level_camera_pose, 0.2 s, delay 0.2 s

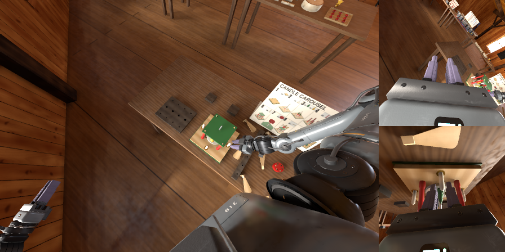R 279 781 179, -44 87 21, -42 0 -91, 24. L -555 564 -35, 8 31 95, 88 -47 8, 24. Base. Head -35 69. Camera 873, 0 93 36, 100 0 0
R570695295456587521458500409024 L361641241508531595588453508024 B500500500 E500500

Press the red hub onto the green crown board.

R572684294455587520459500409024
